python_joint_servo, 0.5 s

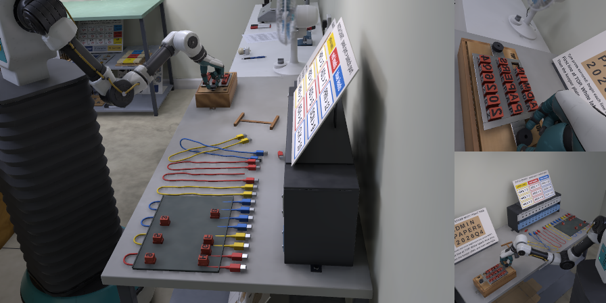R joints 25 8 93 3 -81 7, 560 -290 928, 0 0 -100, 99 -13 0, 12, tips 15 28 125, 15 67 125, 7 43 74, -10 40 66, -22 39 59. Torso joints 403. Base. Camera -581 -1591 1570, 59 65 -48, 71 -70 -7
arm.servo_j([0.428, 0.132, 1.630, 0.046, -1.409, 0.125])
arm.gripper.move(0.012)
arm.move_thumb(0.015, 0.028, 0.125)
arm.move_index(0.015, 0.067, 0.125)
arm.move_middle(0.007, 0.043, 0.074)
arm.move_ring(-0.010, 0.040, 0.066)
arm.move_little(-0.022, 0.039, 0.059)
torso.move(0.403)
base.move(0.000, 0.000, 0.000)

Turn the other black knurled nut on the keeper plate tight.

arm.servo_j([0.446, 0.031, 1.571, -0.257, -1.420, 0.440])
arm.gripper.move(0.000)
arm.move_thumb(0.016, 0.047, 0.119)
arm.move_index(0.017, 0.050, 0.120)
arm.move_middle(0.007, 0.044, 0.070)
arm.move_ring(-0.010, 0.040, 0.062)
arm.move_little(-0.021, 0.040, 0.056)
